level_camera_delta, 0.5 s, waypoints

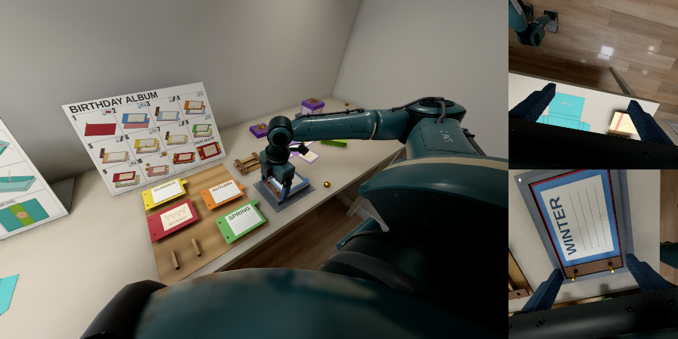R 65 434 368, 0 100 0, 54 -1 -84, 96. L -553 233 -277, 0 100 0, -84 0 -54, 110. Base. Head -33 44. Camera 469, 0 69 72, 100 0 0

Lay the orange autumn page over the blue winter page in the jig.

R453460497500501499514 L500500501 B500500500
